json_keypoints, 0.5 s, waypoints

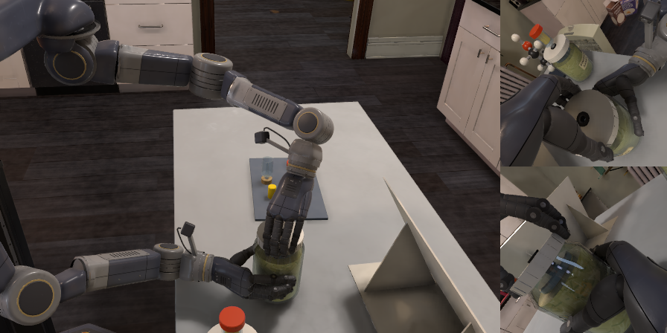R 583 136 99, 67 74 -4, 74 -67 1, 96, tips 14 -14 122, 20 108 123, 4 105 125, -13 105 121, -28 102 104. L 586 139 175, 1 0 -100, 10 99 0, 89, tips 26 8 124, 19 -97 125, 1 -96 125, -14 -89 122, -27 -86 110. Base. Camera 766 -584 856, -27 78 -57, 94 34 2
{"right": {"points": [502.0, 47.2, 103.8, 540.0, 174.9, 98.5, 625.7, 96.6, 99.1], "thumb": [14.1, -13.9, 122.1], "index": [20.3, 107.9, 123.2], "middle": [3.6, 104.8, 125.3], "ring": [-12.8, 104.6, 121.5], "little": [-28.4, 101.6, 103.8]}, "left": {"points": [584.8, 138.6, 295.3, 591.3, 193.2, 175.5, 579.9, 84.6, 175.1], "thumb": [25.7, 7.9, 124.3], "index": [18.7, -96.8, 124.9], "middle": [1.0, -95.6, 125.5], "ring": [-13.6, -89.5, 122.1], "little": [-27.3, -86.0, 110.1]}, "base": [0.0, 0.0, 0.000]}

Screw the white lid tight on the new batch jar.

{"right": {"points": [506.1, 46.4, 105.4, 542.8, 172.0, 101.3, 623.0, 105.1, 101.5], "thumb": [13.2, 12.9, 126.9], "index": [21.0, 93.4, 127.5], "middle": [4.5, 93.9, 126.3], "ring": [-12.1, 96.8, 122.8], "little": [-27.9, 97.6, 105.7]}, "left": {"points": [581.0, 139.0, 298.2, 588.2, 185.3, 178.1, 574.1, 91.7, 178.4], "thumb": [-1.7, -42.3, 120.7], "index": [21.8, -65.1, 124.0], "middle": [5.5, -76.9, 123.5], "ring": [-11.2, -85.4, 121.9], "little": [-27.9, -88.1, 109.1]}, "base": [-0.2, 0.0, 0.000]}
